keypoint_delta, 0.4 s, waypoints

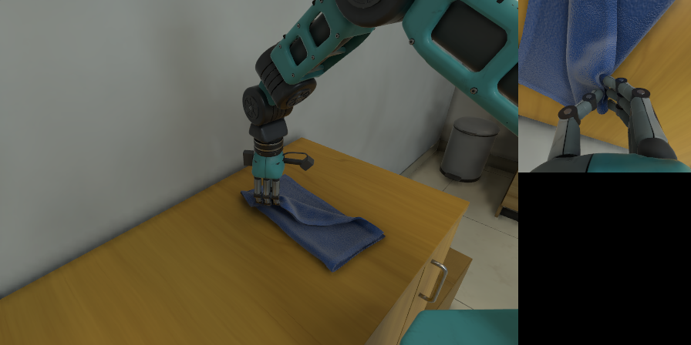R 4 442 568, -1 100 2, -21 1 -98, 4, tips 0 -10 123, 19 6 123, 0 9 125, -19 7 123. Camera 509, -2 55 84, 100 4 0

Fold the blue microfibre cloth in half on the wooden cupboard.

R515482539499501481491499494t500502499i500492500m500496499r500492500
